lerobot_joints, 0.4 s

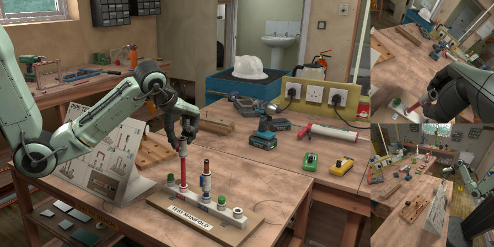R joints 56 5 121 21 -94 -28, 414 -336 1097, 2 -1 -100, 93 -35 3, 30, tips 20 31 148, 31 82 150, 8 80 149, -14 52 68. Torso joints 834. Base. Camera -436 -675 1516, 87 33 -37, 35 -94 -2
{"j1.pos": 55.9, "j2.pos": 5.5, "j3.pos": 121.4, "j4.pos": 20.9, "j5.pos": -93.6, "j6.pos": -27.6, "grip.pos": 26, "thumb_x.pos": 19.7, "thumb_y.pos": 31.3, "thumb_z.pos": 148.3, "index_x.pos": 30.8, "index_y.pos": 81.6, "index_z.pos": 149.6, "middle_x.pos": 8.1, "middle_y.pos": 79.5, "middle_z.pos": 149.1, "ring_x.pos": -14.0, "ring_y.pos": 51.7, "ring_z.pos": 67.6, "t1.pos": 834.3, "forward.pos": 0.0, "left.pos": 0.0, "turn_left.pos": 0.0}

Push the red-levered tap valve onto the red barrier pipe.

{"j1.pos": 55.7, "j2.pos": 4.9, "j3.pos": 119.8, "j4.pos": 20.6, "j5.pos": -91.9, "j6.pos": -28.1, "grip.pos": 13, "thumb_x.pos": 22.7, "thumb_y.pos": 61.0, "thumb_z.pos": 138.3, "index_x.pos": 28.5, "index_y.pos": 67.1, "index_z.pos": 145.8, "middle_x.pos": 7.9, "middle_y.pos": 66.9, "middle_z.pos": 144.6, "ring_x.pos": -14.1, "ring_y.pos": 51.8, "ring_z.pos": 67.6, "t1.pos": 833.4, "forward.pos": -0.1, "left.pos": 0.0, "turn_left.pos": 0.0}
